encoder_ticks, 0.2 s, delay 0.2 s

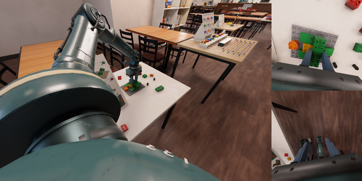R joints 118 34 -92 92 -66 103 -122, 447 -144 341, 0 -1 -100, 4 -100 1, 54. L joints -53 128 5 79 -47 48 -97, 445 514 50, 0 0 -100, 100 0 0, 30. Torso joints 312. Base. Head 50 44. Camera 82 63 504, 47 55 -69, 77 -64 0
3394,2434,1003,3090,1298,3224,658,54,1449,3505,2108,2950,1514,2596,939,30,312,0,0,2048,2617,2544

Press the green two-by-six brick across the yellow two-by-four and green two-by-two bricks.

3393,2430,1002,3085,1297,3224,656,54,1413,3505,2124,2934,1519,2584,933,0,312,0,0,2048,2616,2544
